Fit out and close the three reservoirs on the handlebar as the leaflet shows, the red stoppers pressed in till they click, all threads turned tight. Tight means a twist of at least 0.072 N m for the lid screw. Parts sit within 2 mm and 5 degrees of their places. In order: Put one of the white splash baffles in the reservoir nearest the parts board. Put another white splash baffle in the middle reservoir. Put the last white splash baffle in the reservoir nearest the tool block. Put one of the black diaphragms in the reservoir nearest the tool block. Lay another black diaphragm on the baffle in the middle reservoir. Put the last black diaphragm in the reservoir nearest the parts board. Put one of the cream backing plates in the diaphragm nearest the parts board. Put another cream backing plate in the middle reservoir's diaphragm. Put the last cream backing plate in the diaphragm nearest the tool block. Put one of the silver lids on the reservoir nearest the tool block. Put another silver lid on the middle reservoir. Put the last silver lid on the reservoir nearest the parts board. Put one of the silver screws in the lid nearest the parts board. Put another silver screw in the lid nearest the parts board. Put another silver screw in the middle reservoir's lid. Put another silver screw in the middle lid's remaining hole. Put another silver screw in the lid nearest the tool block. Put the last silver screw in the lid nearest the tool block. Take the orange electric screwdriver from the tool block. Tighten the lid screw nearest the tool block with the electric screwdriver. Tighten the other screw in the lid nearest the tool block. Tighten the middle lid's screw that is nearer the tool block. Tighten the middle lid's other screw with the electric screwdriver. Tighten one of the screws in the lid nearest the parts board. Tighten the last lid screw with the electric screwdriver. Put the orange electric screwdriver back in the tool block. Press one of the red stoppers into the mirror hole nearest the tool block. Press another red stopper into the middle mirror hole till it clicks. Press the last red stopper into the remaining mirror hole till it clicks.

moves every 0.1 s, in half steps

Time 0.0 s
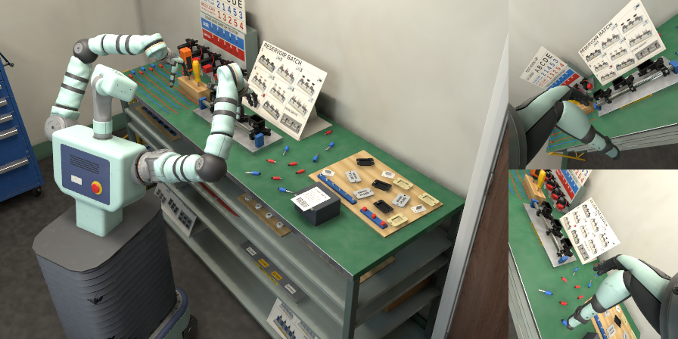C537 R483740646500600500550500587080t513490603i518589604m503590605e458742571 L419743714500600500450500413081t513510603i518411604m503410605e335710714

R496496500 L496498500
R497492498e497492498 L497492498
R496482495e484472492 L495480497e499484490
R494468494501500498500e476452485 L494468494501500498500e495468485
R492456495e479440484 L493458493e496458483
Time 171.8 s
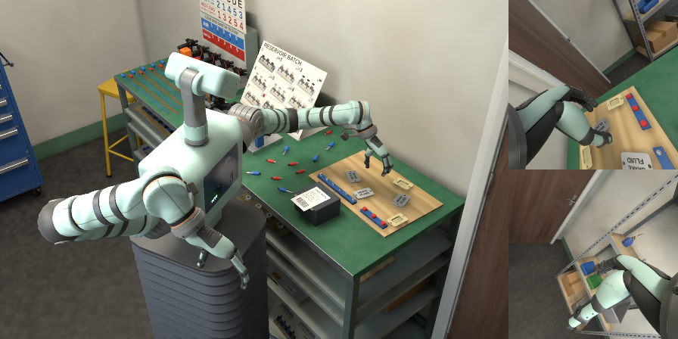C537 R478695425500600500589500454080t513490603i518589604m503590605e395685453 L593780608497600498423499564049t512492605i520430606m506430606e522764667

L559558430502524496500e553542428
L557560431501524494500e547540423
L553566436501526494500e538538424
L545572446499524496500e529536428
L536572457499522496500
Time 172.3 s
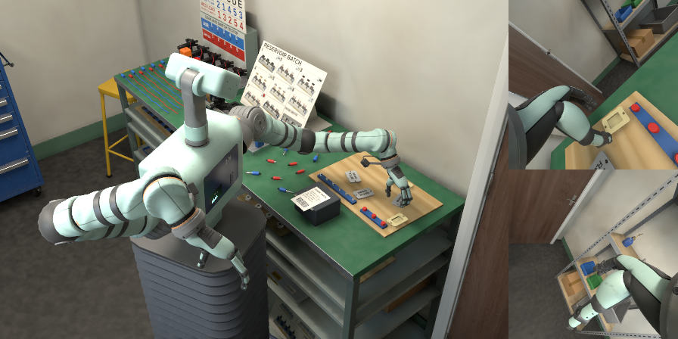C537 R478695424500600500589500454080t513490603i518589604m503590605e395685453 L607799592498600500440499580049t512492605i520430606m506430606e534774647

L522558471501518494500
L510542486502512496500
L502522496
hold
hold
hold
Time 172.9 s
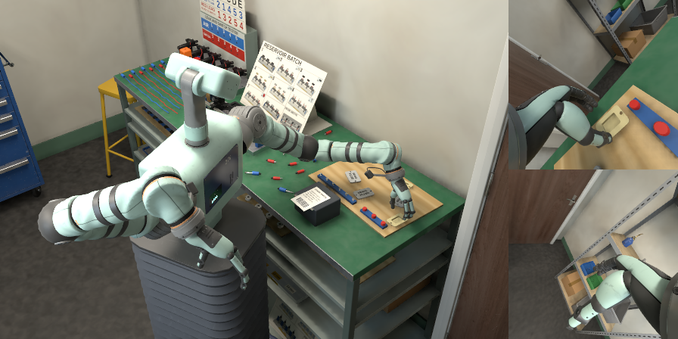C537 R478695424500600500589500454080t513490603i518589604m503590605e395685453 L609808589500600501446499584049t512492605i520430606m506430606e535777641

hold
hold
hold
L496496501
hold
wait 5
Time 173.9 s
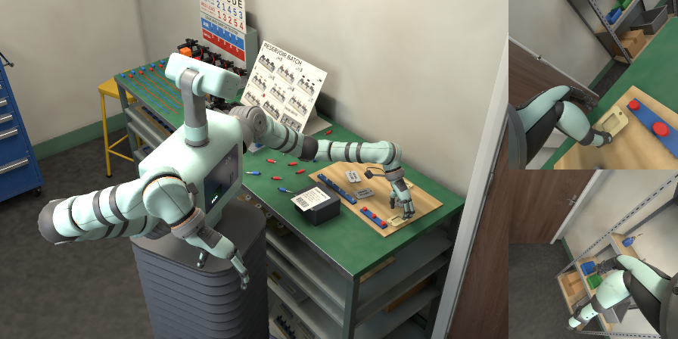C537 R478695424500600500589500454080t513490603i518589604m503590605e395685453 L609808589500600501446500584049t512492605i520430606m506430606e535777641

L497516502497500499500
L495534503
L497534502
L498526501
L498516501
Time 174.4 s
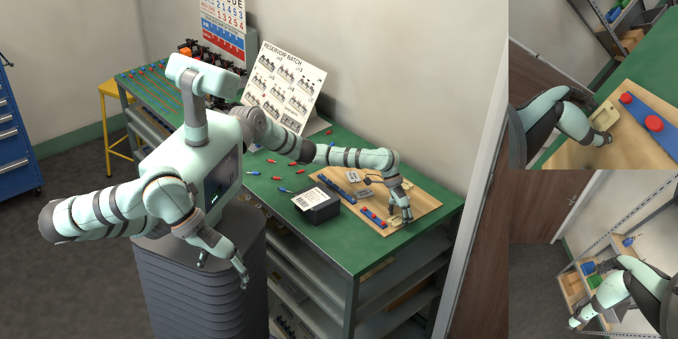C537 R478695424500600500589500454080t513490603i518589604m503590605e395685453 L609815589500600499446501584049t512492605i520430606m506430606e533780640

L498508501
hold
Lt500499500
Lt501497500i500502500m499503500
Lt501495500i500504500m500505500
Li500504500
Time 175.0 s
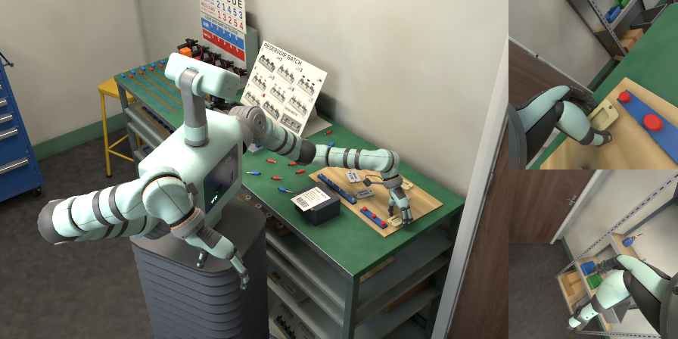C537 R478695424500600500589500454080t513490603i518589604m503590605e395685453 L609816589500600499446501584045t513490605i520433606m506433605e532780640

Lt500499500i500501500m500501500
L498498501t500497500i500501500m500501500
L498494501
L498488501t500497500
L498476501t500497500i500502500m500502500
L498466501
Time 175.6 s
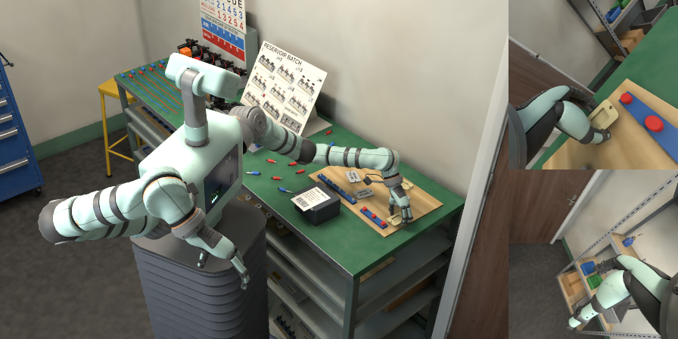C537 R478695424500600500589500454080t513490603i518589604m503590605e395685453 L609814589500600500446501584041t513487605i520434606m506434605e533779640

L498462501
L498462501t500497500
L498472501m500502500
L498480501e503498498
Li500502499
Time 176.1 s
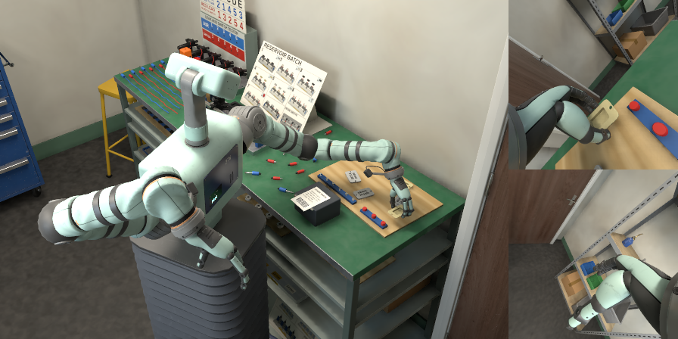C537 R478695424500600500589500454080t513490603i518589604m503590605e395685453 L609806589500600500446501584040t513487605i520435606m506435606e535777642

hold
Lt500498500i500501500
Lm500501499
L498494501500498500500
L496476505500494500500
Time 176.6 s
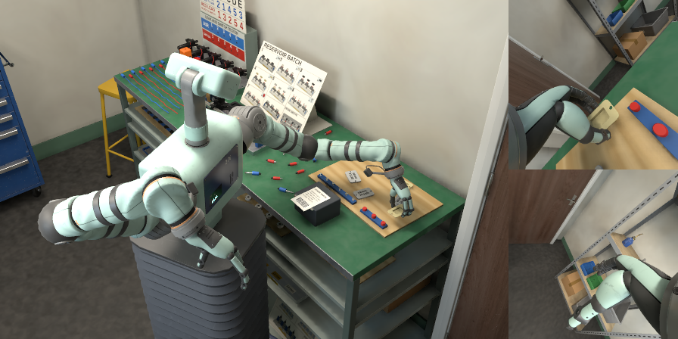C537 R478695424500600500589500454080t513490603i518589604m503590605e395685453 L609805589500600499446501584040t513487605i520435606m506435605e535777642

L493454514500490500500t500497499
L482436534500486500500
L469426552498482501500
L461428567498480501500i500502500m500502500
L456436578500478500500e461470567
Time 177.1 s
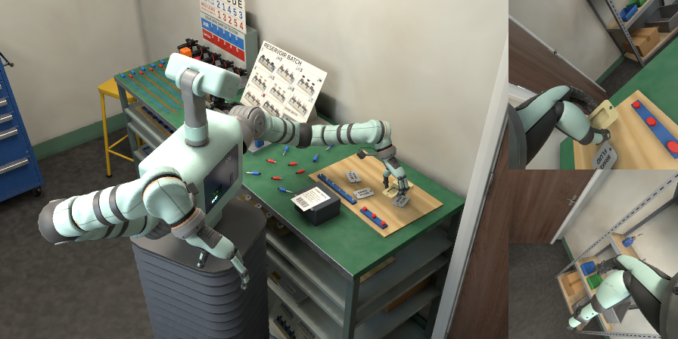C537 R478695424500600500589500454080t513490603i518589604m503590605e395685453 L603789600501600499434501575040t513487604i520435606m506435605e531770655

L453444584501478502500e451472567
L451450585499478503500e445470565
L450456587499478503500e438472563
L446460589501478502500e433474554
L445462590501478502500e428478548
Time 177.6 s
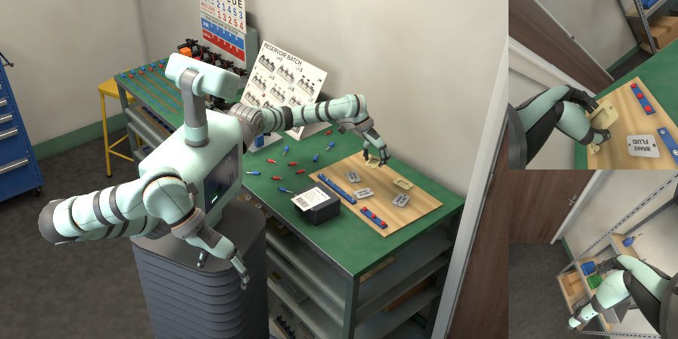C537 R478695425500600500589500454080t513490603i518589604m503590605e395685453 L590777623501600499420501559040t513487604i520435606m506435605e514763672

L445464590501478502500e428482541
L443470591501478502500e424488534
L442470589501478502500e425486528
L442472589501478502500e425490521
L439476589501478502500e426494516
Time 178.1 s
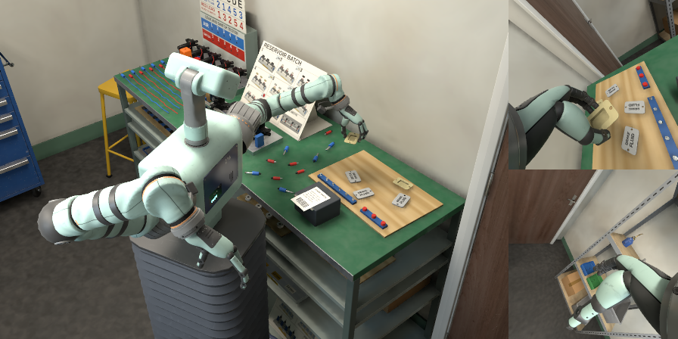C537 R478695425500600500589500454080t513490603i518589604m503590605e395685453 L574768647501600499409501541039t513487604i520435606m506435605e494760680

L437478590501476502500e426494511
L436480588501476502500e427494506
L433482588501478502500e426494501
L433486588501478502500e428496497
L432490586501478502500e433498494
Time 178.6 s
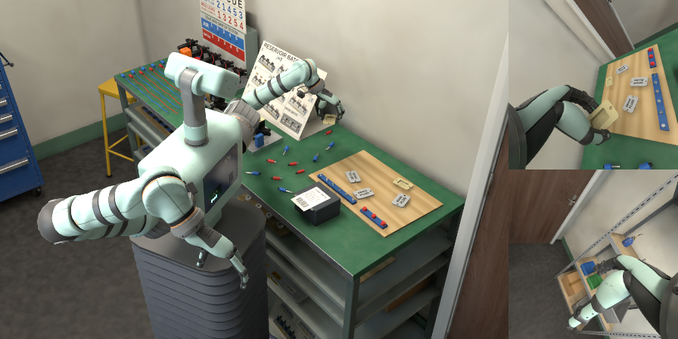C537 R478695425500600500589500454080t513490603i518589604m503590605e395685453 L557764671501600499402501521039t513487604i520435606m506435605e473760681

L430492585501476502500e436498490
L428494584501476502500e439498488
L427496582501478502500t501497500e442498486
L425500582501478502500e447502482
L423502580501476502500e452500482
